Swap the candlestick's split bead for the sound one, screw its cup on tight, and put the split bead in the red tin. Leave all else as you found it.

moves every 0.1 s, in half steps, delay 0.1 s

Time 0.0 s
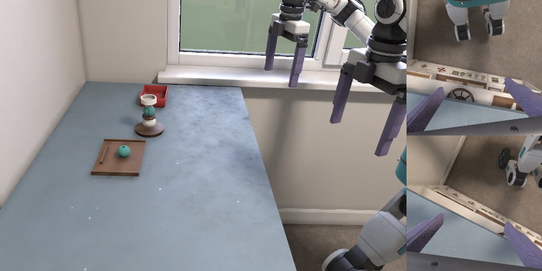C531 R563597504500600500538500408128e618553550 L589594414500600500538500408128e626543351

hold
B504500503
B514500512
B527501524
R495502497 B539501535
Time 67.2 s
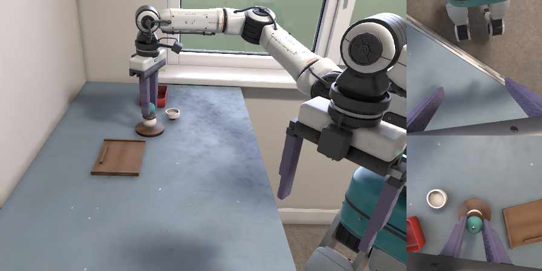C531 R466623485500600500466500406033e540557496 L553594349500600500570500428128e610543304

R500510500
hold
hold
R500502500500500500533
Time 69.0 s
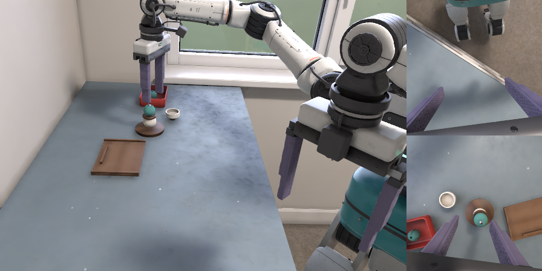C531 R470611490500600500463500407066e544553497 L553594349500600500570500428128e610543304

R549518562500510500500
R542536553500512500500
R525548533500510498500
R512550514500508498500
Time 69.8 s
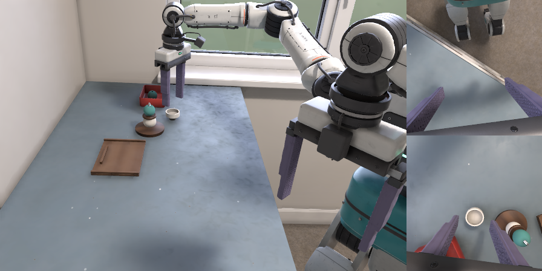C531 R482623506500600499452500412066e556553503 L553594349500600500570500428128e610543304

hold
R500514498
R500530498
R500544500
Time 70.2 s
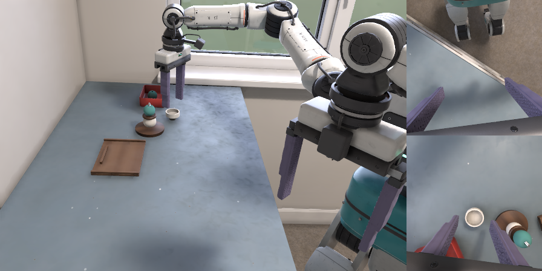C531 R482625506500600499452500412066e556554503 L553594349500600500570500428128e610543304

R500548500502500502500
R500538498
R500522500
R500510500
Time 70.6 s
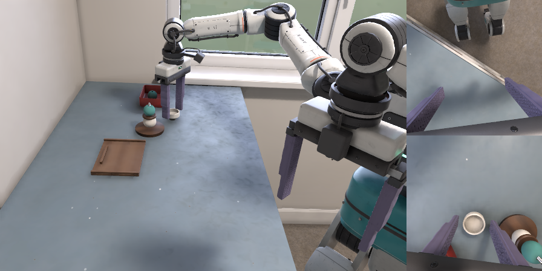C531 R482634505500600500452500412066e556555504 L553594349500600500570500428128e610543304

hold
R500500500
hold
R500500500500500500460
R500500500500500500460
R500500500500500500460
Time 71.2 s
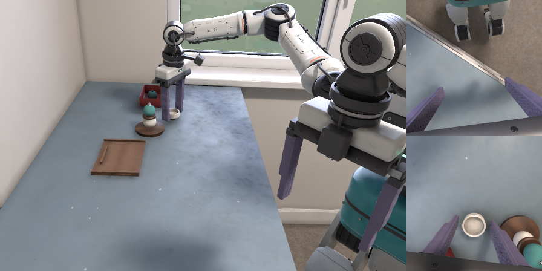C531 R482636505500600500452500412066e556556504 L553594349500600500570500428128e610543304

R500500500500500500460
R500500500500500500460
R500500500500500500490
R500498500500500500490
R500486500500500500490
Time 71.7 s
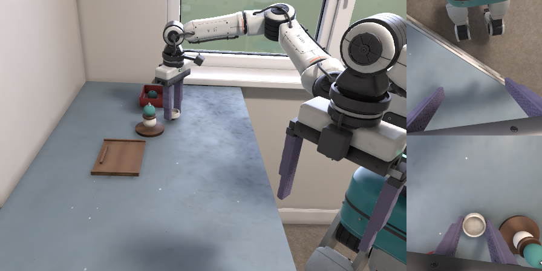C531 R482636505500600500452500412045e556556504 L553594349500600500570500428128e610543304

R500470500
R500446500500496500500e504494499
R500424500500490498500e502492498
R500412500500484498500
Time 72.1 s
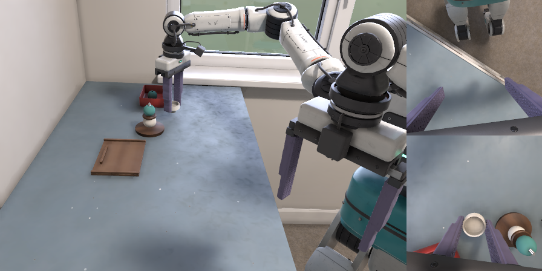C531 R481627505500600500454500411045e557554504 L553594349500600500570500428128e610543304

R497410496500478500500
R485418482500474500500
R473432466500474498500
R458460449500474498500
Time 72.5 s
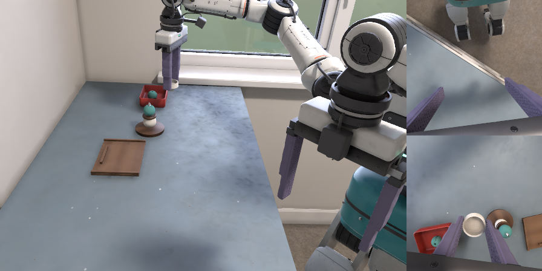C531 R479607503500600500470500405045e555551502 L553594349500600500570500428128e610543304

R450486436500476500500
R448502435500480500500
R453510440500484500500
R468522460498490502500
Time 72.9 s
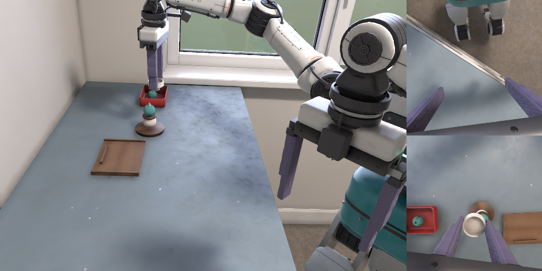C531 R469604489501600501487501401045e543552496 L553594349500600500570500428128e610543304

R483530482498494502500
R495524495
R498516498
hold
